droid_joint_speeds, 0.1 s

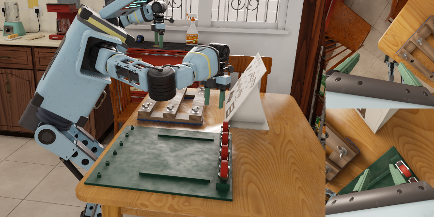R joints 105 63 -63 102 85 -104 -1, 503 -383 895, -1 0 -100, 61 -79 0, 54. L joints 140 68 -84 109 104 -109 43, 449 377 1020, 1 0 -100, 0 -100 0, 110. Torso joints 338. Base. Camera -22 -1631 1338, 23 92 -33, 97 -24 2

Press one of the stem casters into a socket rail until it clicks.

[-0.03, 0.13, 0.03, -0.27, -0.07, 0.04, -1.12, 0.51, 0.00, -0.01, 0.00, -0.01, 0.00, 0.00, 0.00, 0.00, -0.002, 0.000, 0.000, 0.00]
